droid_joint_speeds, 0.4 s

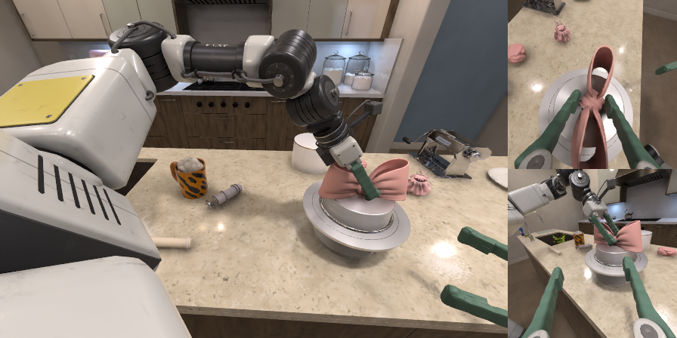R joints 103 46 -73 107 -22 28 -113, 566 -13 172, -2 99 -14, 100 3 7, 121. L joints -28 135 74 114 -53 1 123, 655 178 174, 48 -39 -78, -63 -78 0, 49. Torso joints 372. Camera 201 66 467, 56 62 -54, 74 -67 0

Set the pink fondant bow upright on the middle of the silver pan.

[0.00, 0.00, 0.00, 0.00, 0.00, 0.00, 0.00, 0.02, 0.00, 0.00, 0.00, 0.00, 0.00, 0.00, 0.00, 0.39, 0.000]
